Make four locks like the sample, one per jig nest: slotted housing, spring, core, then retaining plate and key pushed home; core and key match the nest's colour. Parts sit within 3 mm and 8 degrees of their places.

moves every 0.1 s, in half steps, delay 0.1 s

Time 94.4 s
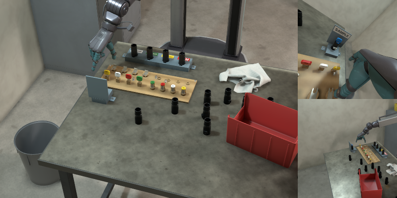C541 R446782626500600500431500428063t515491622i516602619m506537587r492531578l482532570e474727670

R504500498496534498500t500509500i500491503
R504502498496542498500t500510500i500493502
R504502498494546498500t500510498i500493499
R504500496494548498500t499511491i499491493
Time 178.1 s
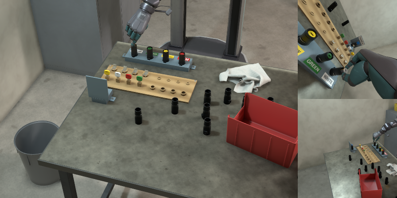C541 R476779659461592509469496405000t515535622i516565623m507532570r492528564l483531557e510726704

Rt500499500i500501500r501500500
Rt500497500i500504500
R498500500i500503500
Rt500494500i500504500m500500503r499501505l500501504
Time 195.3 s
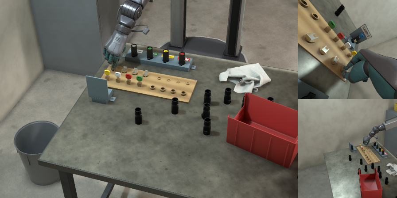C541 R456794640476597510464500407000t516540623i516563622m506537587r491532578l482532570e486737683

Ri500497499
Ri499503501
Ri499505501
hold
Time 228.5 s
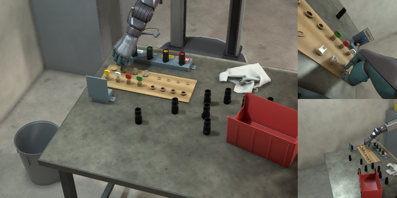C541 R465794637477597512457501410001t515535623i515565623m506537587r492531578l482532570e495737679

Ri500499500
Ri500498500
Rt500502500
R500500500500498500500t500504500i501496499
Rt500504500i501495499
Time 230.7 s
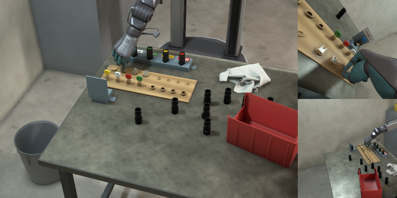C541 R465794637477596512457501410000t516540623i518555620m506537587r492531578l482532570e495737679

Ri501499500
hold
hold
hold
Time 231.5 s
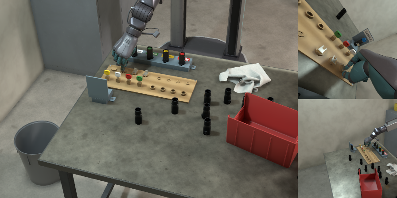C541 R465794637477596512457501410000t516541623i515565622m506537587r492531578l482532570e495737679

Ri500499500
R500500500500502500500i500497500
Ri500495499
R500500500500500500500i501496499
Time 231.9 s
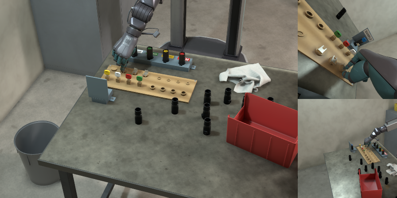C541 R465794637477596512457501410000t516541623i516563622m506537587r492531578l482532570e495737679

Ri501496499
Ri500502501
Ri499505501
Ri499504501
Ri500499500
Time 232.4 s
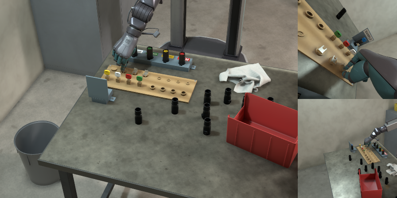C541 R465794637476596512457501410000t515541623i516564623m506537587r492531578l482532570e495737679

Ri501496499
Ri501495499
hold
Ri499504501
hold
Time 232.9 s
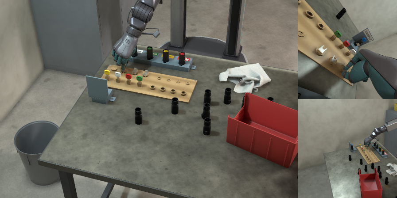C541 R465794637476596512457501410000t515541623i516560622m506537587r492531578l482532570e495737679

Ri499503501
Ri500498500
Ri501496499
Ri501495499
hold
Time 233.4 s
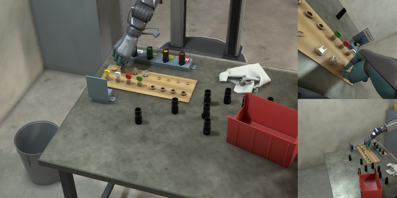C541 R465794637476596512457501410000t516541623i516561622m506537587r492531578l482532570e495737679

Ri499504501
hold
Ri499503501
Ri500497500
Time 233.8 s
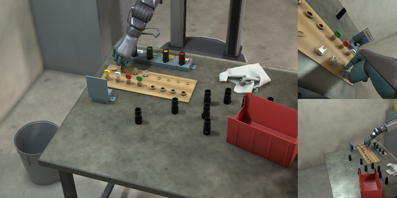C541 R465794637476596512457501410000t515541623i516563622m506537587r492531578l482532570e495737679

Rt499495499i500497500
Rt499493499i500499500
Ri500501500
hold
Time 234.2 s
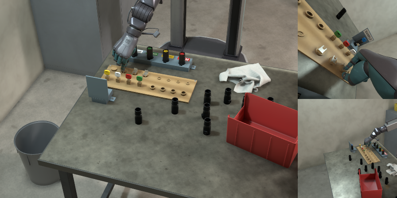C541 R465794637476596512457501410000t515535622i516561622m506537587r492531578l482532570e495737679

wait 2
Rt500503500i500498500
R498502500500498500500t501506500i501495499
hold
R500500500500502500500t500505500i500496499
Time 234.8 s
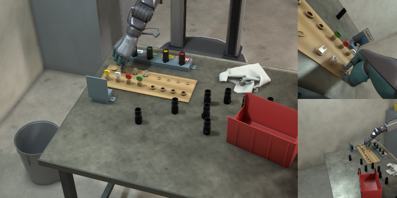C541 R465794637476596512458500409000t515537622i516559622m506537587r492531578l482532571e495737679

R500500500t500505500i500497499
hold
Rt500505500
Rt500504499i500501500
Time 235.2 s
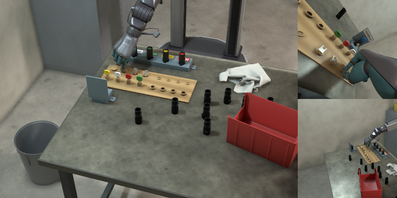C541 R465794637476596512457500410000t515540623i517555621m506537587r492531578l482532571e495737679

hold
Ri499508502
Ri499508502
Rt500506497m500498499r500500499
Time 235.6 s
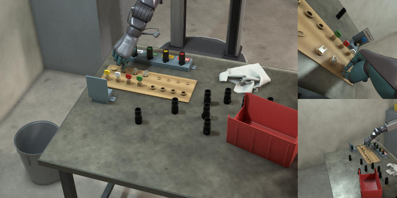C541 R465794637476596512457500410000t516541623i516560622m506538587r492531578l482532570e495737679

Rt500508497i499500500m500498496r500499496l501499497
Ri500498500l502499496
Ri501498500m500499500r500499496
Ri501497499m500499498
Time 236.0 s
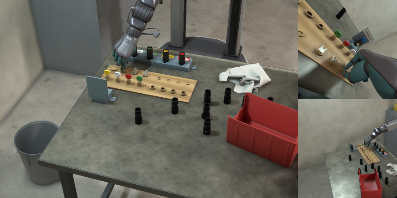C541 R465794637476596512457500410000t516544622i516562622m506537586r492531575l482531567e495737679

Ri501497499
Ri501497499
Ri501497499
Ri501497499
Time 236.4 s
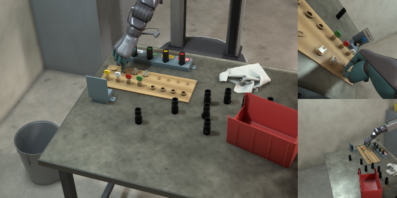C541 R465794637476596512457500410000t516544622i517560621m506538585r492530574l483531566e495737679

Ri501497499
Ri501497499
Ri501497499
Ri501497499
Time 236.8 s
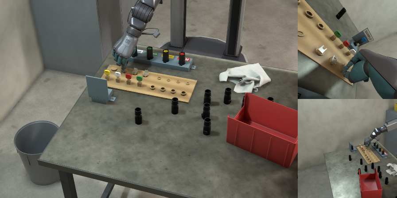C541 R465794637476596512457500410000t516544622i518558621m506538585r492530574l483531566e495737679

Ri501497499
hold
hold
Ri501495498m499498498
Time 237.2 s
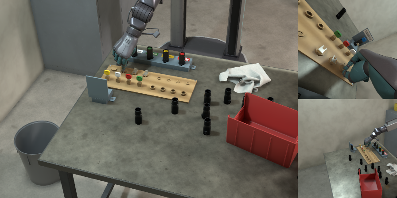C541 R465794637476596512457500410000t516544622i519558621m506538585r492530574l483531566e495737679

hold
hold
Rt500506496i501495498m500498498
Rm500498498
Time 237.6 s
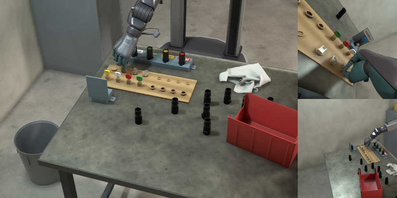C541 R465794637476596512457500410000t516544622i520557620m505536584r492530574l483531566e495737679

Rm500498498
Rm500498497
hold
hold
hold
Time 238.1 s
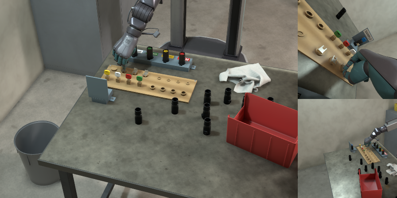C541 R465794637476596512457500410000t516543620i520556620m505534581r492530574l483531566e495737679

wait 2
R498486500
R502470502
R517460515
R532454532498500500500
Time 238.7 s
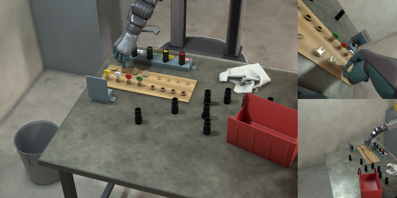C541 R467788638476596512457500410000t516544620i521556620m505534581r492530574l483531566e497733681

R546444548
R557438557498500502500
R567452567498500502500
R574472574498500500500
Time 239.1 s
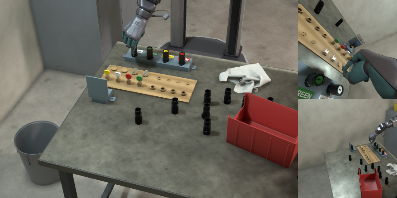C541 R479777650475596509457498410000t516544620i521556620m505534581r492530574l483531566e509723695

R578486576498500500500
R574502572498500502500
R559534555
R538562534500500500500
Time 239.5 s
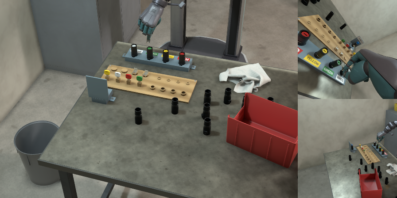C541 R494778665474596507457495410000t516544620i521556620m505534581r492530574l483531566e523723711

R514560505
R497542484
R493520482
R498508494
